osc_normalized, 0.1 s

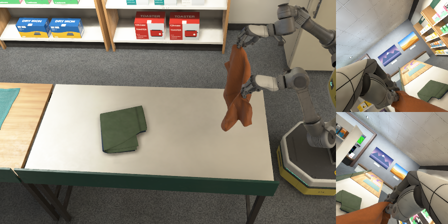R 740 75 539, 57 0 -82, 82 0 57, 0, tips 17 41 134, 27 55 136, 6 54 136, -11 51 131. L 738 384 538, 57 0 -82, -82 1 -57, 0, tips 17 -41 134, 26 -55 136, 6 -54 136, -11 -52 132. Base. Camera 966 1388 1693, 7 -60 -79, -100 -7 -4

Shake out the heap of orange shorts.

[0.000, 0.000, 0.000, 0.000, 0.000, 0.000, 1.00, 0.000, 0.000, 0.000, 0.000, 0.000, 0.000, 0.000, 0.000, 0.000, 0.000, 0.000, 0.000, 0.000, 0.000, 0.000, 0.000, 0.000, 0.000, 1.00, 0.000, 0.000, 0.000, 0.000, 0.000, 0.000, 0.000, 0.000, 0.000, 0.000, 0.000, 0.000, 0.000, 0.000, 0.000]
